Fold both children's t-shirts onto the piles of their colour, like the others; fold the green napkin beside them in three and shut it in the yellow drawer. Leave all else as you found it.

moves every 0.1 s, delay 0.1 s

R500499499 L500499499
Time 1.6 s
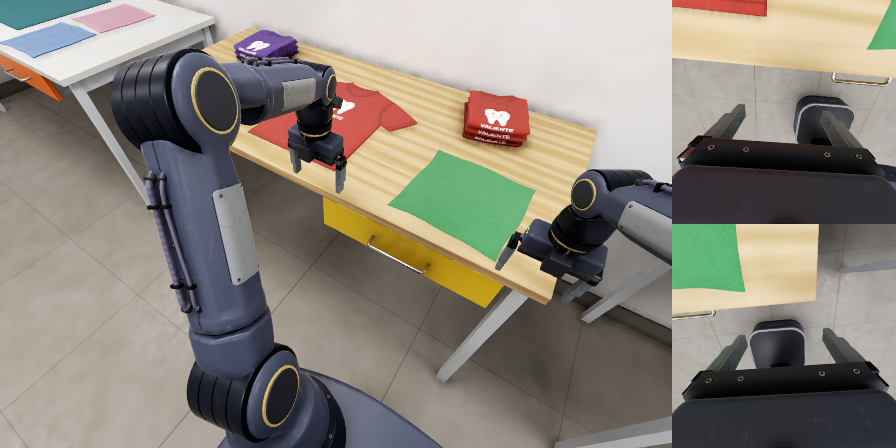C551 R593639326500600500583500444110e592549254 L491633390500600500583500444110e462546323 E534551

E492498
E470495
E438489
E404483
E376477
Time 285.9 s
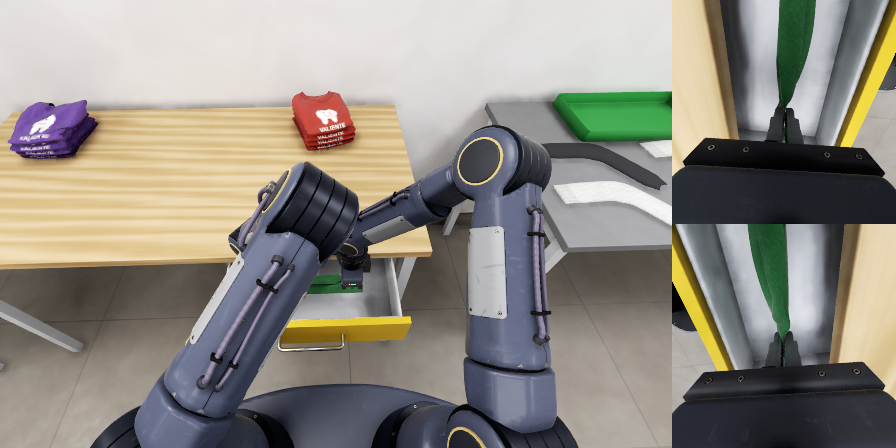C552 R510695352500600508498492600003e551574328 L459695350500600509502509400004e492575311 E498552

R500511512508500500500 L499512512508500500500
R499512512508500500500 L500512513508500500500
R499512511507500500500 L500512512507500500500
R500510510506500500500 L499510510506500501500
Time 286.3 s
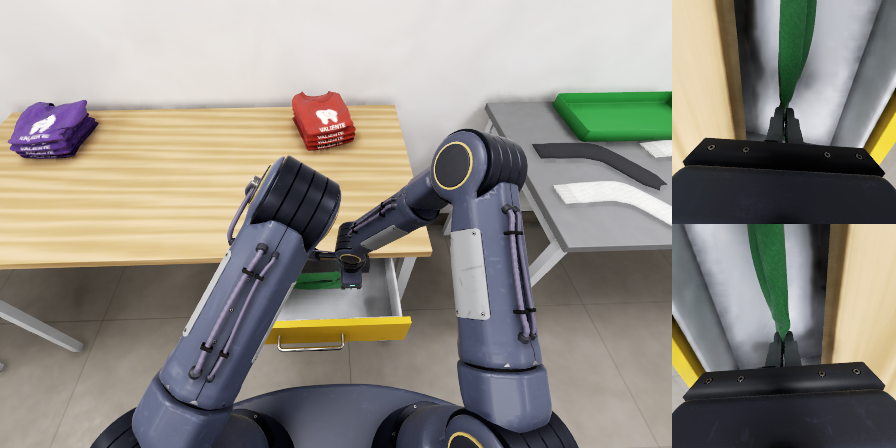C552 R510701358500598520498480598003e544575328 L459701356500598521502521402004e487576316 E498552

R500508507505500500500 L499508506504500501500
R500505505 L499505504503500500500
hold
R500500500501500500500 L500501500
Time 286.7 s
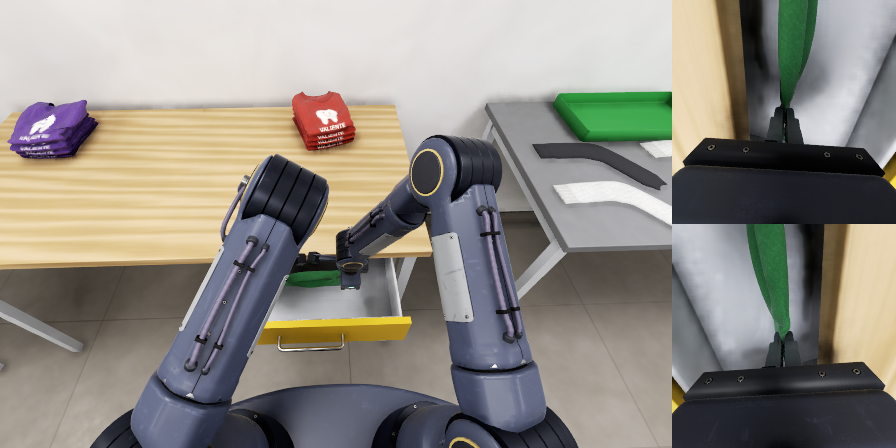C552 R510704361500597525498475597003e540577328 L458704359499597526502526403004e485578318 E498552

hold
hold
hold
L500499499
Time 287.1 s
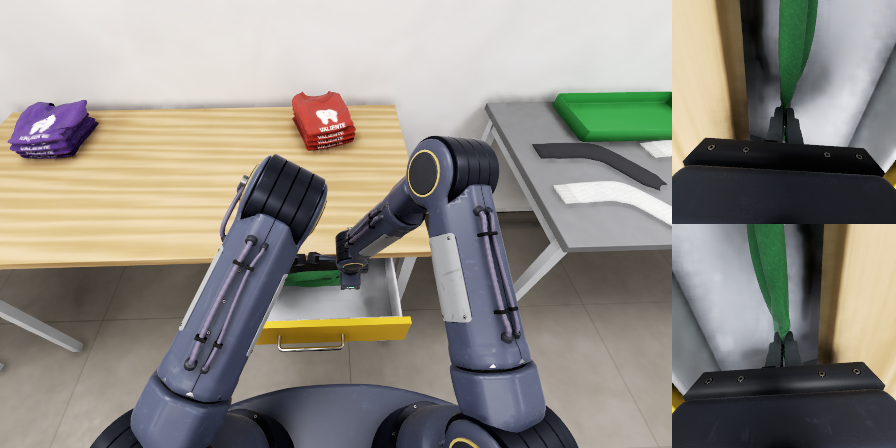C552 R510704361500597525498475597003e539577328 L458704359499597526502526403004e485578318 E498552

R501500500
L501499499
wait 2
R500499499
hold
R500500498 L500500498
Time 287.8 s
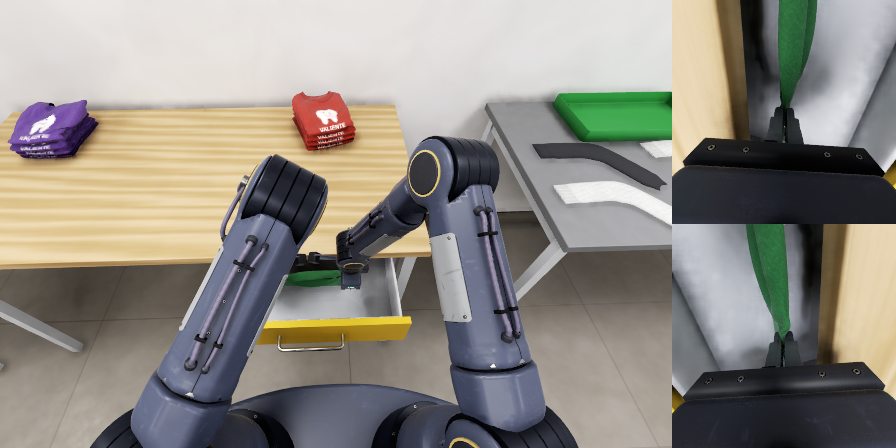C552 R510704361500597525498475597003e539577328 L459704359499597526502526403004e485578318 E498552

R500502497 L500502497
R500503496 L500503496
R500504496 L499504496
R501504495 L499504495
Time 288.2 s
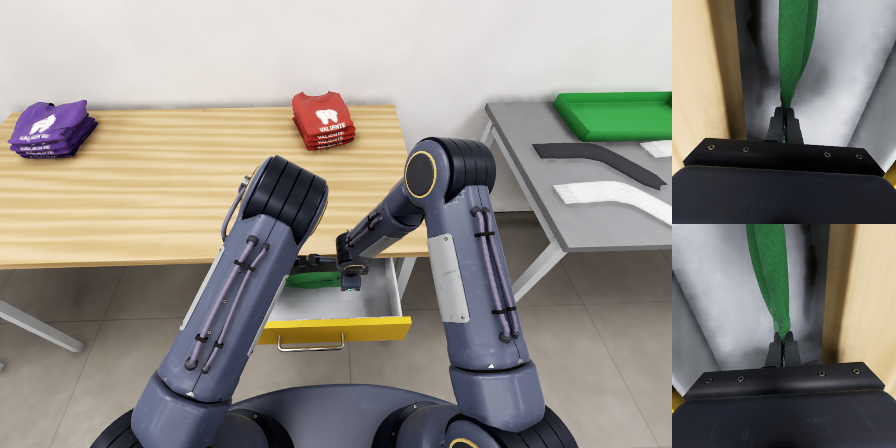C552 R510705360500597525498475597003e538577328 L459705358499597526502526403004e485579318 E498552

R500504495 L500504495
R500503495 L500504495
R500503495 L500503496
R500504495e500504502 L500503496
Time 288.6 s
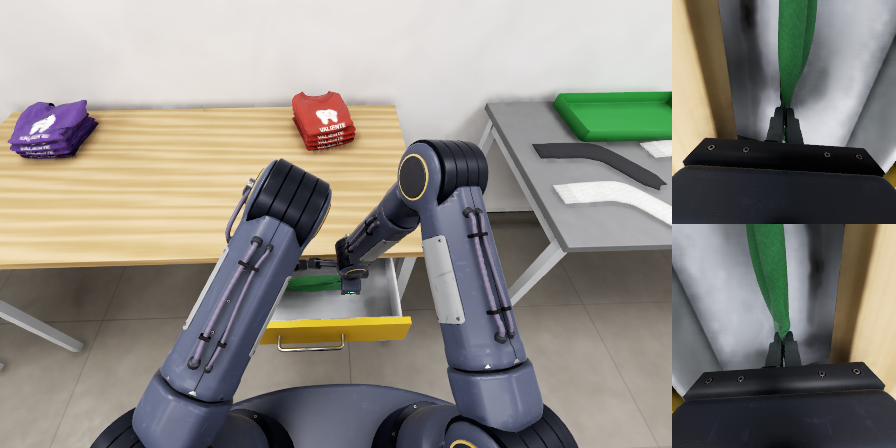C552 R510707358500597525498475597003e535578328 L459707356499597526502526403004e486580319 E498552

R500504496e500504502 L500504496
R501504496 L500504496
R500503496 L500504495
R500503496 L500503495501500500500
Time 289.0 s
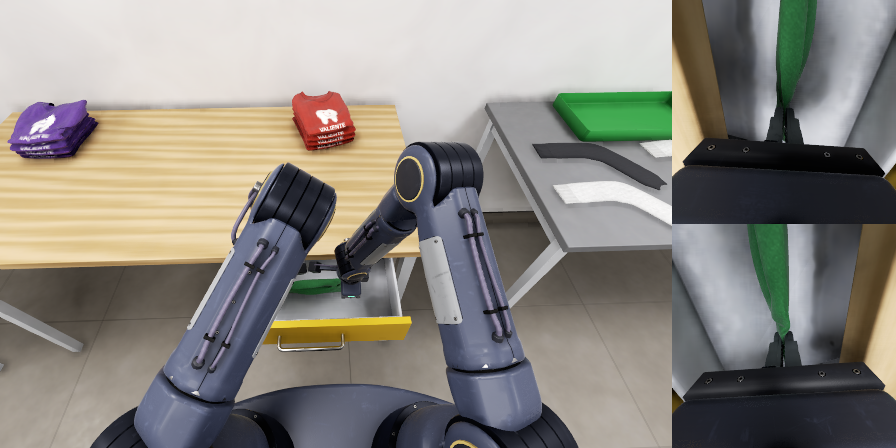C552 R510709357500597525498475597003e535579329 L459709355499597526502526404004e488582319 E498552

R500504495 L500504495
R500504495 L500504496
R500503496 L500504496
R500503496 L500504496
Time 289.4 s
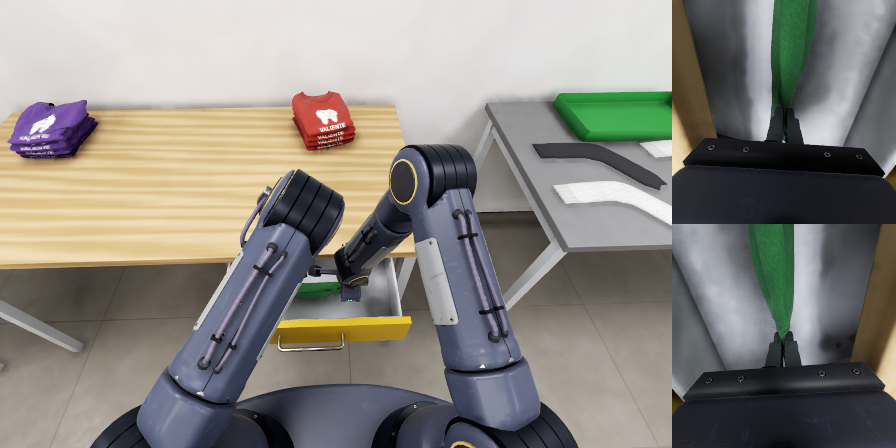C552 R510711355500597525498475597003e533580329 L459711354499596527502527404004e490585318 E498552

R500504496 L500503495
R500504496 L500503496
R501504495 L500504496
R501504495 L500504496
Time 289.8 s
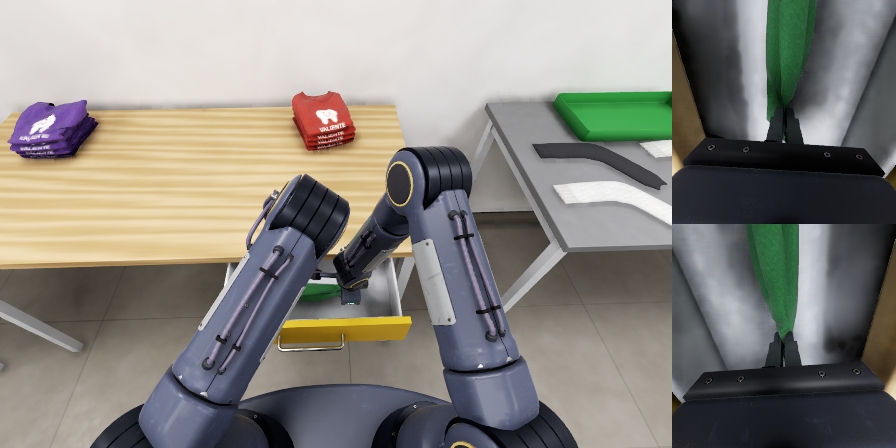C552 R510713354500597525498475597003e532581329 L459713352499596527502527404004e492587318 E498552

R500503496 L500504495
R500503496 L500503496
R500504496 L500504496
R500504496 L500504496
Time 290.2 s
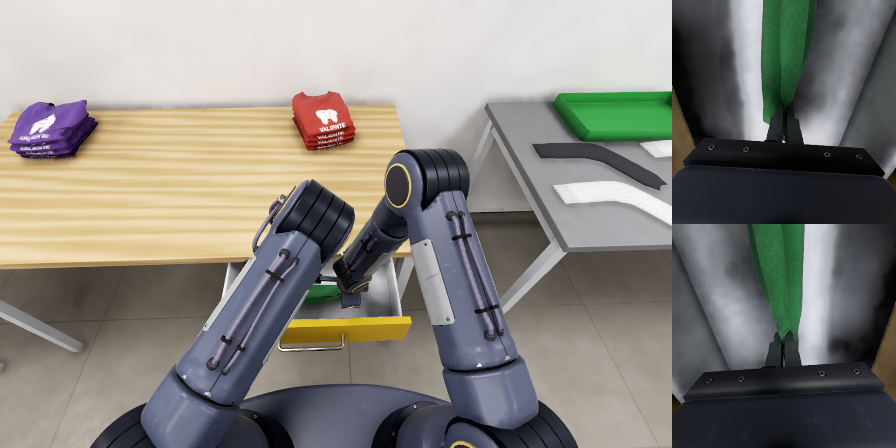C552 R510715352500597525498475597003e532583330 L459715351499596527502527404004e494590318 E498552

R500504497 L500504497
R500504498 L500504498
R500505499 L500505499
R500505499 L500505499
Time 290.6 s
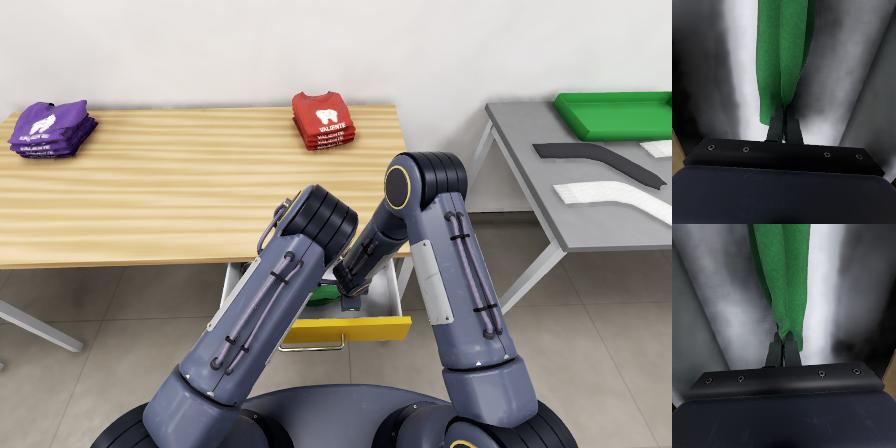C552 R510717352500597525498475597003e532585331 L459717350499596527502527404004e495592318 E498552

R500505499 L500505499
R500505499 L500505499
R500505499500499500500 L500506499
R500505499 L500506499
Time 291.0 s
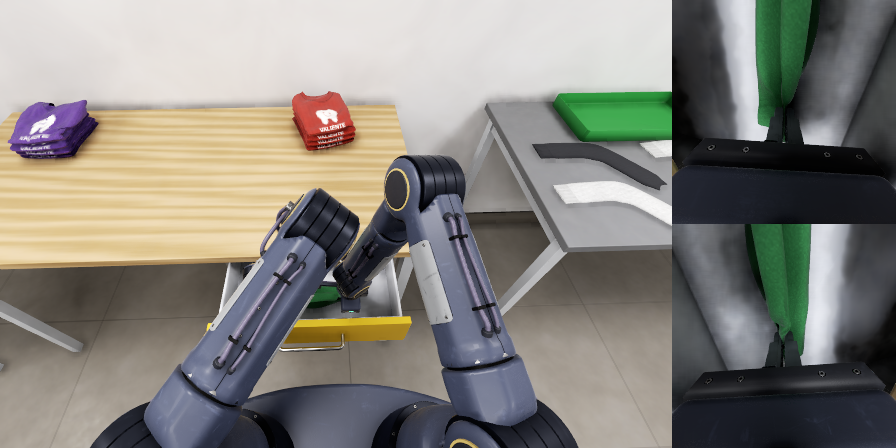C552 R510719352500597525497475597003e532587332 L459719350499596527502527404004e495594319 E498552

R500499499 L500498499
L499496499
hold
hold
